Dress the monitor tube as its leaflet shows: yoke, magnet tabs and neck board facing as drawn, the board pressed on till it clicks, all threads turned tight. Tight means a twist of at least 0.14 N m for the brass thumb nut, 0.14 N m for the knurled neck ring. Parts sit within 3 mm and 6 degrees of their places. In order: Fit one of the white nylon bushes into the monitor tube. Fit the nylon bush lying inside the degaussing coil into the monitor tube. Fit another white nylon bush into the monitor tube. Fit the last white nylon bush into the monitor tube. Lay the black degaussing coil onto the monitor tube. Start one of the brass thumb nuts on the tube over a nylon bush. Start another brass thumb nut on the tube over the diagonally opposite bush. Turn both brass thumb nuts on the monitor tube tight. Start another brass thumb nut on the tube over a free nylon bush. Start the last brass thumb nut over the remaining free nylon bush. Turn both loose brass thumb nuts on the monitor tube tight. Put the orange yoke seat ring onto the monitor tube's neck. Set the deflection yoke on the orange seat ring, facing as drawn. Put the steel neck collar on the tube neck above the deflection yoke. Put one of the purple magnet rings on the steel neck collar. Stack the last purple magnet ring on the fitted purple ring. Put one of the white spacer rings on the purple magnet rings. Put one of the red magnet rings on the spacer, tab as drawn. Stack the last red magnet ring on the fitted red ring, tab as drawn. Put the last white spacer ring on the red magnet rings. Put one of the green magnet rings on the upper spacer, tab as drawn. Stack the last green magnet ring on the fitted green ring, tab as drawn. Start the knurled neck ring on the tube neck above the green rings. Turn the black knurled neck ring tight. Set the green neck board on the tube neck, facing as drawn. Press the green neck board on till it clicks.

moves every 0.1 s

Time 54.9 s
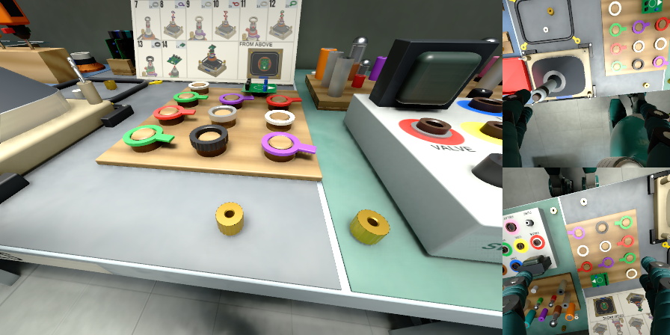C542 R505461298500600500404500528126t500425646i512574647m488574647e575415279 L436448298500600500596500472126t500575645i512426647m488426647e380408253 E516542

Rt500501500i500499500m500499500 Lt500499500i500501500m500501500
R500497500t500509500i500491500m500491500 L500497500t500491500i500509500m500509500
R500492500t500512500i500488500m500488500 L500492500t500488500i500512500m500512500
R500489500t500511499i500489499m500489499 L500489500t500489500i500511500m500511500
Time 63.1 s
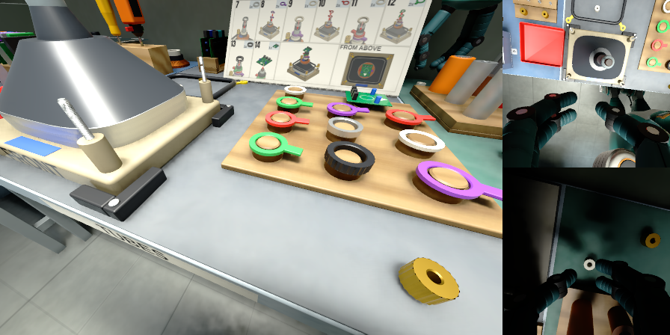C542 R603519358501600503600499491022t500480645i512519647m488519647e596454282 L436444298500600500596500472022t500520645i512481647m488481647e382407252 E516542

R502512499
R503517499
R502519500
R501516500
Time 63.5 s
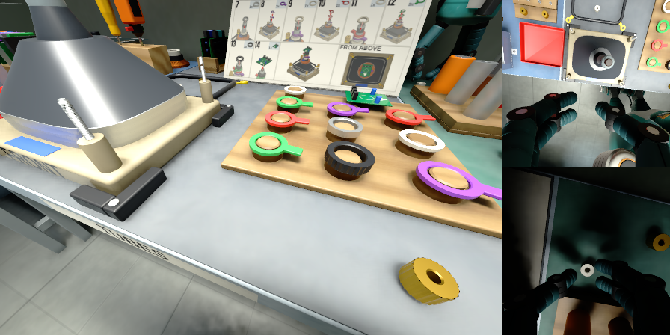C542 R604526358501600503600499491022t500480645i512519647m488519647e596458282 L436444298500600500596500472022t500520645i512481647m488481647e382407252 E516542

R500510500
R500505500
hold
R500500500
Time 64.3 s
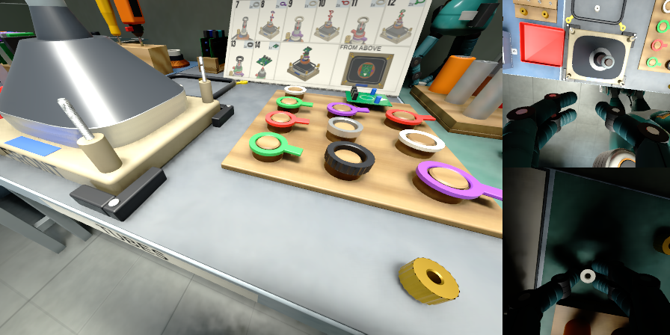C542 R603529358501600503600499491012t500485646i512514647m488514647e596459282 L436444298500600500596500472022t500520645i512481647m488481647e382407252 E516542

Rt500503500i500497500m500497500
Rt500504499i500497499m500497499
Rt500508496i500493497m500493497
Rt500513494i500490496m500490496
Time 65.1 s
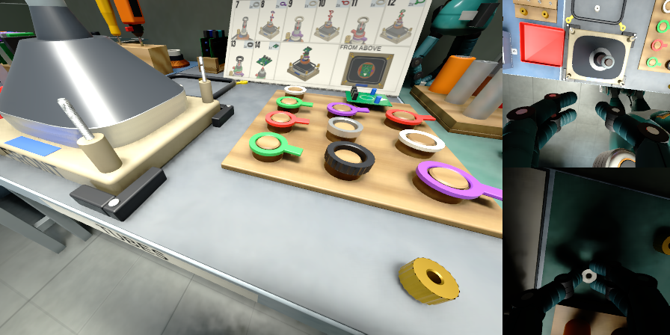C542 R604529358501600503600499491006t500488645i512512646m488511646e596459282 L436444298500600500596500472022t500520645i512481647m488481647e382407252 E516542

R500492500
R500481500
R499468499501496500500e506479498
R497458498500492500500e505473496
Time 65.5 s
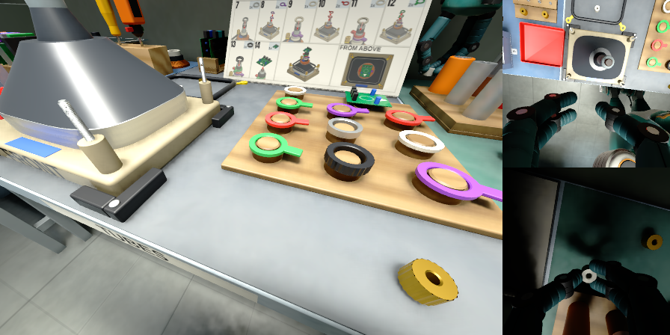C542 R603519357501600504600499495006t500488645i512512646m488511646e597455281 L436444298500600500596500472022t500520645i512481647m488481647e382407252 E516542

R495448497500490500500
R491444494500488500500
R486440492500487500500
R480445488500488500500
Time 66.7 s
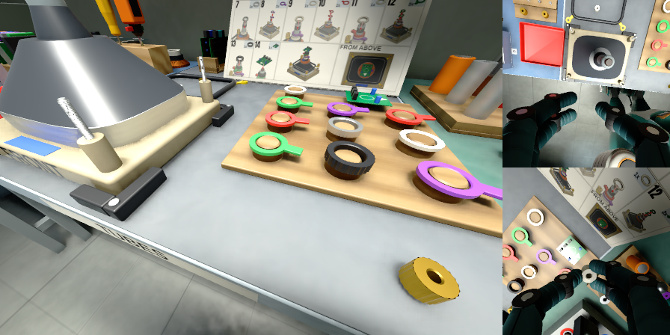C542 R559484333500600503587499549006t500488645i512512646m488511646e604429271 L436444298500600500596500472022t500520645i512481647m488481647e382407252 E516542

R459527477500489500500
R465525481500491501500
R476520486
R485514492e496500503
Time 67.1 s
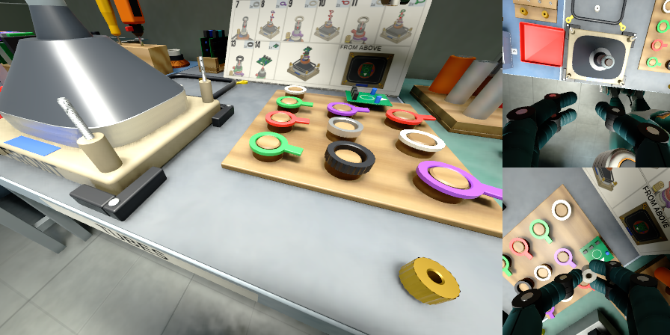C542 R546494326499600503582499557006t500488645i512512646m488511646e603433274 L436443298500600500596500472022t500520645i512481647m488481647e382407252 E516542

R492507496e497499502
hold
hold
R501500500
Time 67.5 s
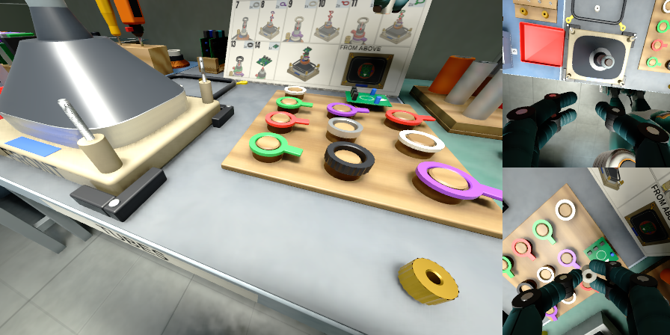C542 R545495325499600503582499557006t500488645i512512646m488511646e602433274 L436444298500600500596500472022t500520645i512481647m488481647e382407252 E516542

hold
hold
B500501500
B499504499
B497508498
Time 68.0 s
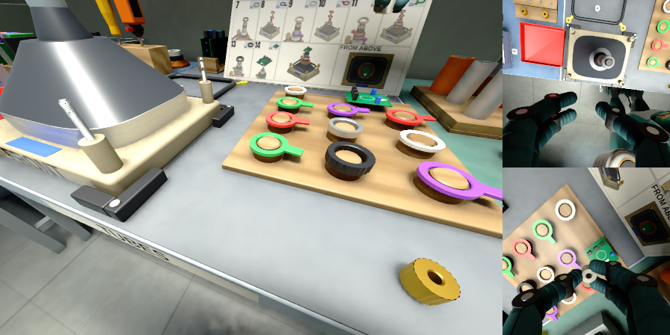C542 R545495325498600503582500557006t500488645i512512646m488511646e602433274 L436444298499600500596500472022t500520645i512481647m488481647e381407252 E516542

B495513497
B494517496
B493521496
B492524495
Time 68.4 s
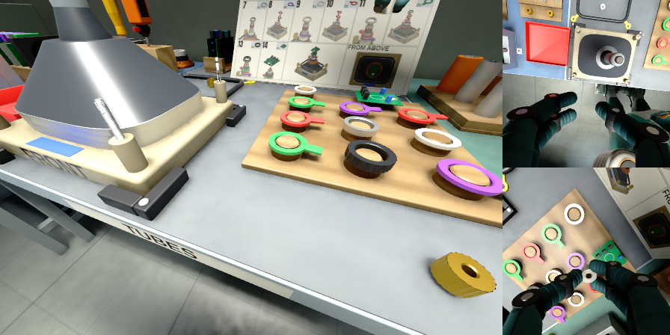C542 R545495325498600503582500557006t500488645i512512646m488511646e602433274 L436444298499600500596500472022t500520645i512481647m488481647e382407252 E516542

B490527494
B489530493
B489533493
B488535493
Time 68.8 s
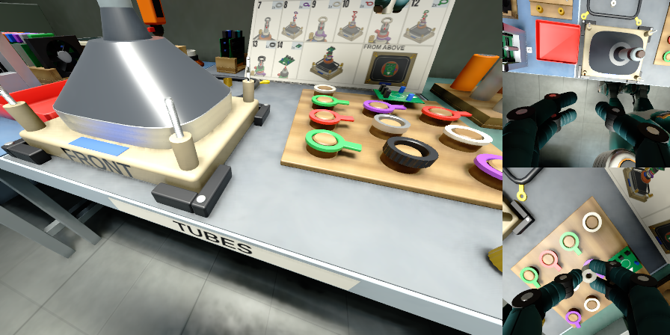C542 R545495325498600503582499557006t500488645i512512646m488511646e602433275 L436444298499600500596500472022t500520645i512481647m488481647e382407252 E516542

B488537492
B487537492
B487537492
B487538492
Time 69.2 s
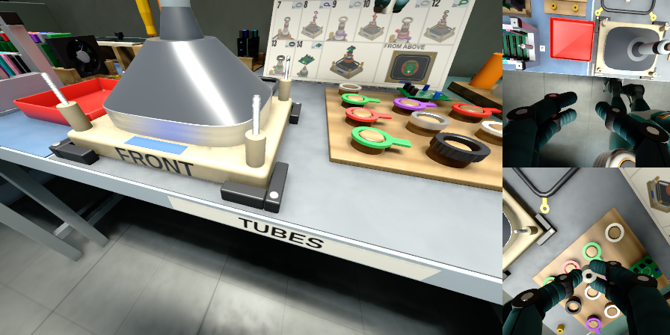C542 R545495325498600503582499557006t500488645i512512646m488511646e602433274 L436444298500600500596500472022t500520645i512481647m488481647e382407252 E516542

B488537492
B488536492
B488535492
B489533493
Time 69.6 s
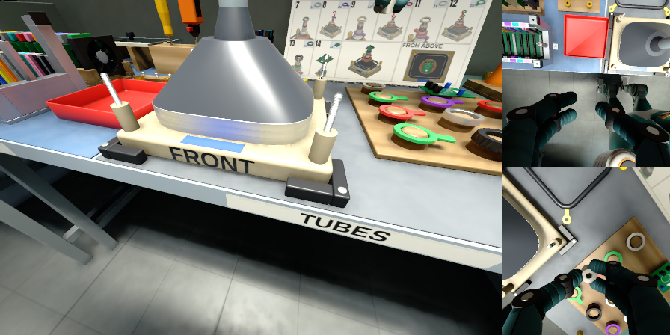C542 R545495325498600503582499557006t500488645i512512646m488511646e602433274 L436444298500600500596500472022t500520645i512481647m488481647e382407252 E516542

B490530494
B491527494
B492523494
B493520495
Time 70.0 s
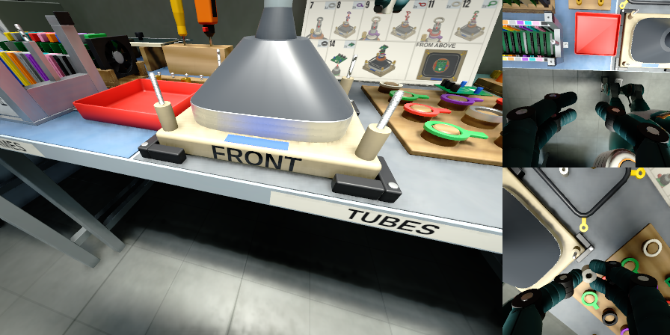C542 R545495325499600503582499557006t500488645i512512646m488511646e602433274 L436444298500600500596500472022t500520645i512481647m488481647e382407252 E516542

B494516497
B495512498
B497508498
hold
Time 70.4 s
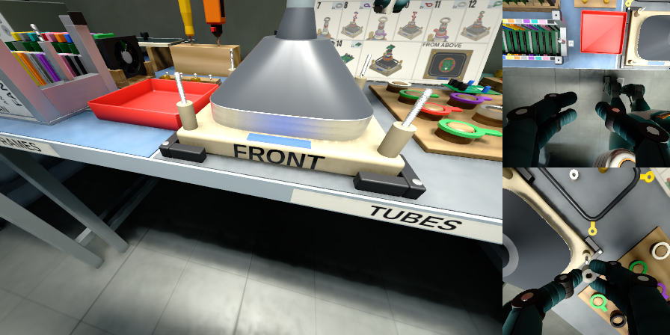C542 R545495325499600503582499557006t500488645i512512646m488511646e602433274 L436444298500600500596500472022t500520645i512481647m488481647e382407252 E516542

Rt500510496
hold
hold
hold
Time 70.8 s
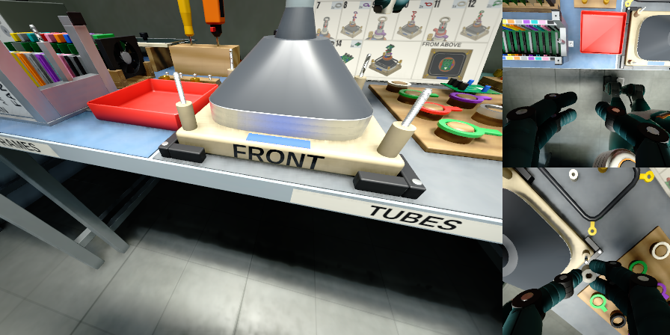C542 R545495325498600503582499557006t500488645i512512646m488511646e602433274 L436444298500600500596500472022t500520645i512481647m488481647e382407252 E516542

hold
hold
E500499
E492486
E476459
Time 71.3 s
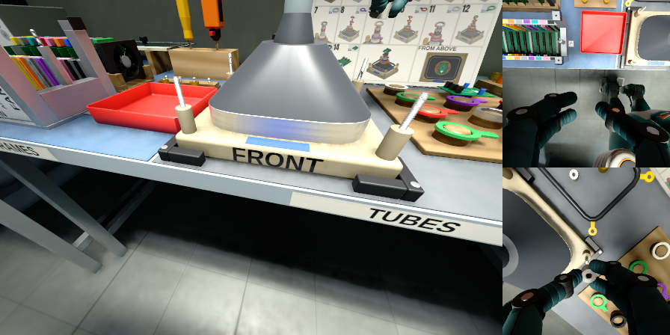C540 R543496325498600503581499559006t500488645i512512646m488511646e601434276 L435444297500600500597500474022t500520645i512481647m488481647e381407250 E515540

E457425
E441397
E434384
E438390
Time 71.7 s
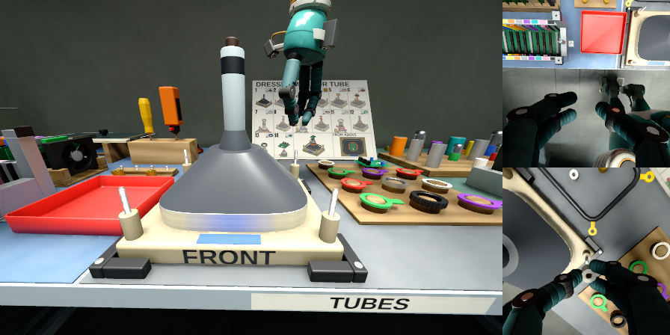C515 R518506331498600503564499577006t500488645i512512646m488511646e586444297 L420455277500600500600500498022t500520645i512481647m488481647e379417218 E501516

E452414
E471449
hold
hold
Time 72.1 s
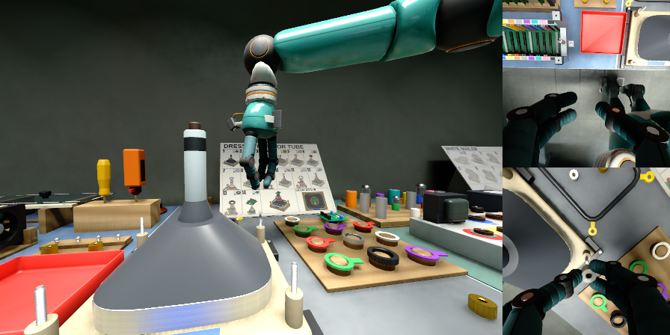C502 R504512333497600502554499584006t500488645i512512646m488511646e576449308 L414460266500600500599500511022t500520645i512481647m488481647e382423203 E493502

hold
hold
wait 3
L499500502501500499500
L496499505502499498500
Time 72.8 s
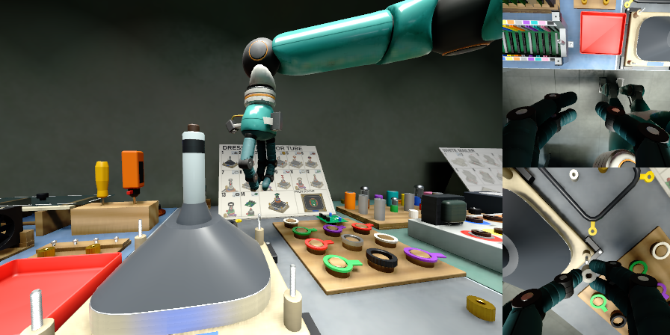C502 R504512333497600502553499585006t500488645i512512646m488511646e576450308 L413460267501600500599499512022t500520645i512481647m488481647e381424202 E493502

L491498509503499496500
L487498514505499493500
L483498519506498491500
L480499524507498490500
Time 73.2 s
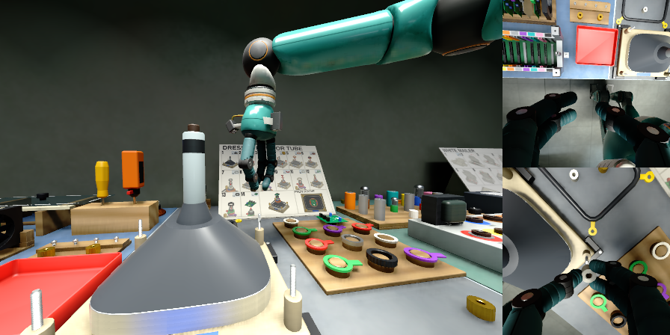C502 R504512333497600502553499585006t500488645i512512646m488511646e576450308 L407459274512599508598487514022t500520645i512481647m488481647e377429204 E493502

L477501529508498490500e482524513
L476504533508498489500e480528518
L475508538507498489500e482528523
L476512543507498489500e484528528
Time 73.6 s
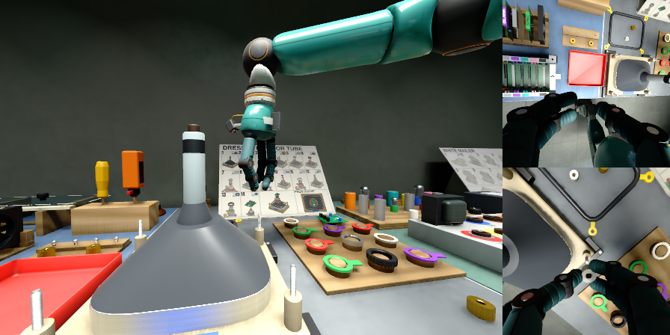C502 R504512333497600502553499585006t500488645i512512646m488511646e576449308 L397461290528594520594469514022t500520645i512481647m488481647e369440212 E493502

L478516547506499490500e487528533
L483519551505499493500e492524539
L488523555503500495500e497520544
L495524557502501497500e502515547
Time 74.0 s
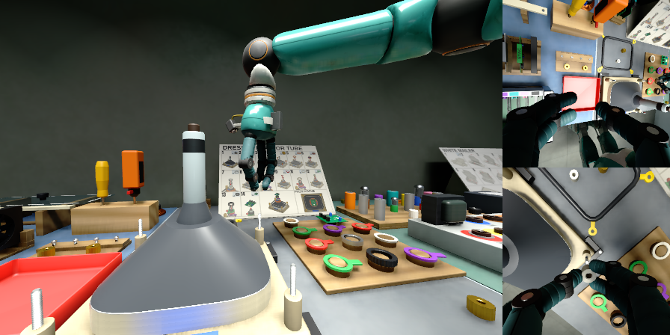C502 R504512333497600502553499585006t500488645i512512646m488511646e576449308 L391470313539589525590457512022t500520645i512481647m488481647e365451229 E493502

L501523557502501501500e507511549
L506522556501502504500e512507548
L510519554501502507500e517501547
Ri500489495 L512515552501502510500e522494544
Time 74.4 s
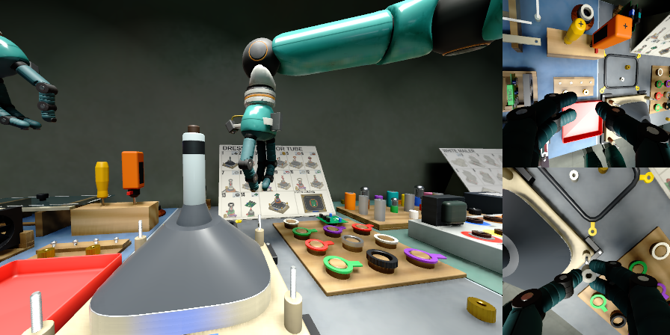C502 R504512333497600502553499585006t500488645i512512646m488511646e576449308 L394479337534591525593463509022t500520645i512481647m488481647e370454251 E493502

L513510548502503512500e525490540
L513503543502503514500e528485536
L511497538503502515500e528484530
L509491533504502515500e528481526
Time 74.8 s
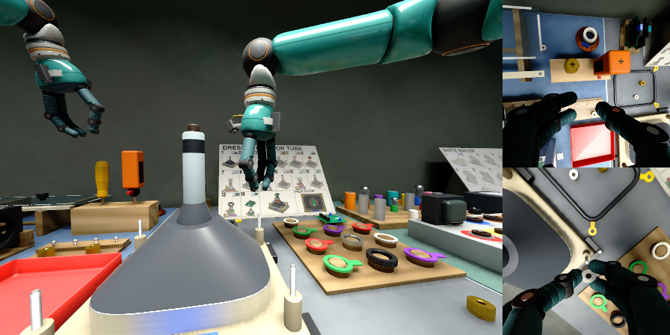C502 R504512333497600502553499585006t500488645i512511646m488511646e576449308 L398480355516595526598483504022t500520645i512481647m488481647e382448268 E493502

L507488527504502515500e526481520
L505485523503501514500e526482516
L504485518503500512500e522485513
L503486514503500511500e517489508
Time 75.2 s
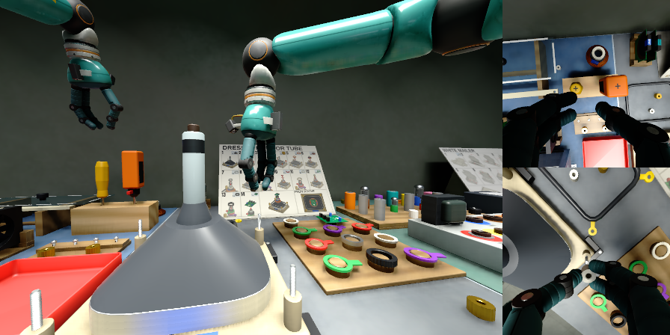C502 R504512333497600502553499585006t500488645i512511646m488511646e576450308 L400474365497595531600502502022t500520645i512481647m488481647e393441275 E493502

L502488510503501508500e512491505
L501491506502500505500
L500496503
hold
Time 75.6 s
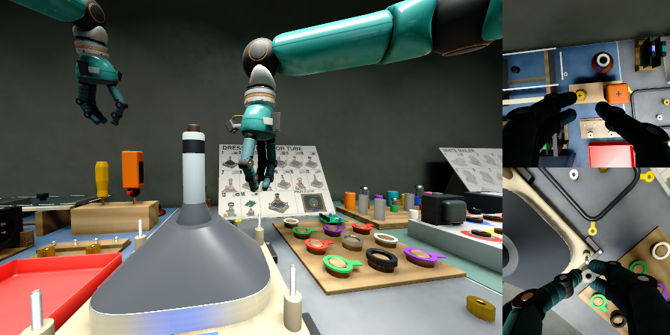C502 R504512333497600502553499585006t500488645i512511646m488511646e576450308 L400470367491594533600509502022t500520645i512481647m488481647e397438277 E493502

L500500500
hold
hold
R502501500500496500500
R503503499500491500500
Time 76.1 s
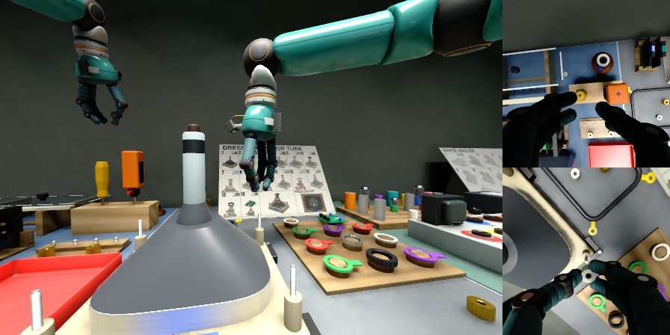C502 R504512333497600502550499587006t500488645i512511646m488511646e576450308 L400470367491594533600509502022t500520645i512481647m488481647e398438277 E493502

R505506499500486500500
R506509499500481499500
R506510499500479499500
R504509500499480499500
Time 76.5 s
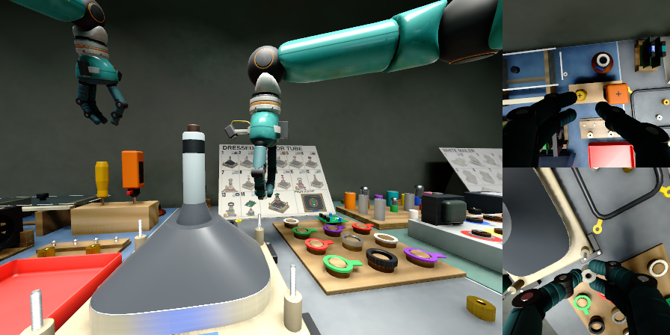C502 R507516332498600501524499597006t500488645i512511646m488511646e578453309 L400471367491594533600508502022t500520645i512481647m488481647e397438277 E493502

R503508500499484500500
R501506500500490500500
R500504500500495500500
hold
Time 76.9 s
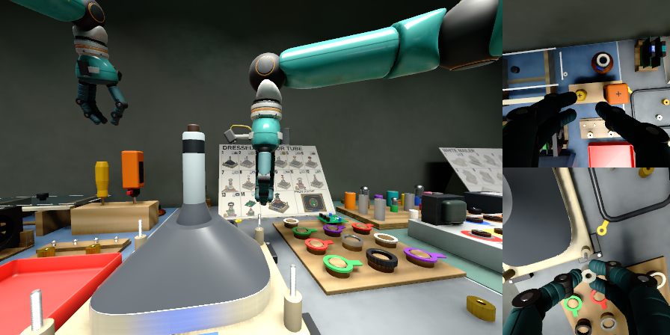C502 R507518332498600500510500599006t500488645i512511646m488511646e579455309 L400471367491594533600508502022t500520645i512481647m488481647e397438277 E493502

R500500500
hold
R500501500
R496506499
R493513498
R494520499e494506503
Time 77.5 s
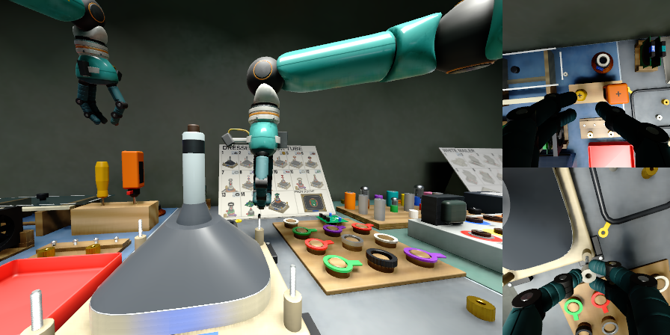C502 R505521332498600500510500599006t500488645i512511646m488511646e578456310 L400470367491594533600508502022t500520645i512481647m488481647e397438277 E493502

R497525500
R500522500
R501516500t500508497i500493498m500494498
R500507500t500503499i500497499m500498499
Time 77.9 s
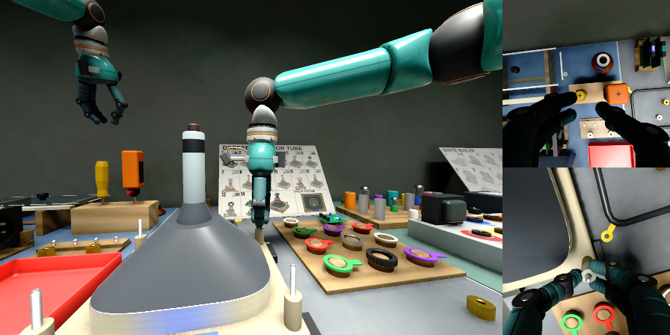C502 R505530332498600500510500599006t500488645i512511646m488511646e577460310 L400470367491594533600509502022t500520645i512481647m488481647e397438277 E493502

Rt500499500i500501500m500501500
Rt500498500i500502500m500502500
R500500500t500497500i500503500m500503500
Rt500496500i500504500m500504500
